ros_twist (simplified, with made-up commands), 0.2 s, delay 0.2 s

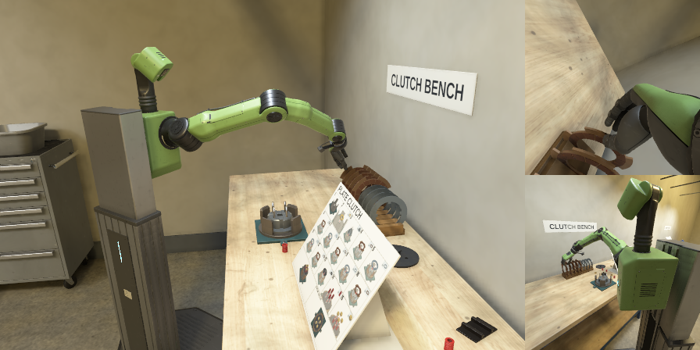R 554 -567 167, 33 -31 -89, 72 70 2, 13, tips 15 33 124, 24 61 125, 6 61 125, -10 41 66. Base. Camera -850 -1195 646, 76 57 -32, 59 -81 -5

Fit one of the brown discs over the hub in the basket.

twist: {linear: {x: 0.013, y: -0.013, z: -0.030}, angular: {x: -0.19, y: -0.06, z: -0.08}}
gripper: {position: 0.013}
thumb: {thumb_x: 0.000, thumb_y: 0.000, thumb_z: 0.000}
index: {index_x: 0.000, index_y: 0.000, index_z: 0.000}
middle: {middle_x: 0.000, middle_y: 0.000, middle_z: 0.000}
ring: {ring_x: 0.000, ring_y: 0.000, ring_z: 0.000}
cmd_vel: {linear: {x: 0.000, y: 0.000}, angular: {z: 0.00}}
